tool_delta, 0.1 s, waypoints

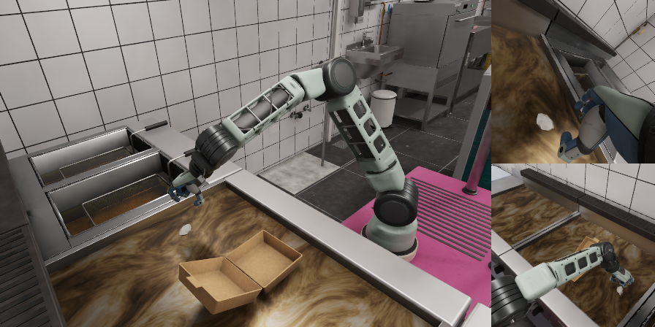R -197 530 726, -1 100 0, -94 -1 34, 28, tips 13 11 91, 13 68 91, 5 37 63, -8 34 56, -18 33 50. Camera 617, -3 49 87, 100 6 0

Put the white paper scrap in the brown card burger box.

R512506549500500500501t500500500i500500500m500499500r500500500l501500500
